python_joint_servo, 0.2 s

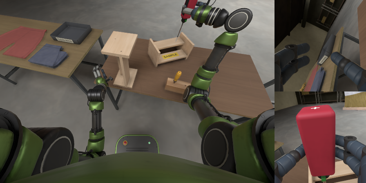R joints 20 44 112 71 -87 73, 721 -266 474, 97 19 -14, 19 -98 -2, 35, tips 0 -26 145, 12 26 146, -12 26 146. L joints 1 -13 132 1 -60 22, 583 260 170, 96 25 11, 19 -30 -93, 34, tips 0 26 145, 12 -25 147, -12 -24 146. Torso joints 512. Base. Head 0 60. Camera 100 -1 700, 49 0 -87, 0 -100 0
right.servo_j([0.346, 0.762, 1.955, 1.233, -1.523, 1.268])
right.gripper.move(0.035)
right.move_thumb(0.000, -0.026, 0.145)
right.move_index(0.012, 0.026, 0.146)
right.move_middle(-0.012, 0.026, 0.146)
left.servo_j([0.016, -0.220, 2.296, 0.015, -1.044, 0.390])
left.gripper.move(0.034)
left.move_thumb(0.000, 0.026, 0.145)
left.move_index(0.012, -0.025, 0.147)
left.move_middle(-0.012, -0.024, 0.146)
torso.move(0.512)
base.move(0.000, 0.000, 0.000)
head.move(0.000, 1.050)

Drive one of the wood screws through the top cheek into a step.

right.servo_j([0.262, 0.847, 1.943, 1.284, -1.562, 1.325])
right.gripper.move(0.020)
right.move_thumb(0.000, 0.007, 0.130)
right.move_index(0.012, -0.005, 0.132)
right.move_middle(-0.012, -0.006, 0.133)
left.servo_j([-0.038, -0.230, 2.259, -0.144, -0.969, 0.292])
left.move_index(0.012, -0.025, 0.146)
left.move_middle(-0.012, -0.025, 0.146)
head.move(-0.002, 1.051)
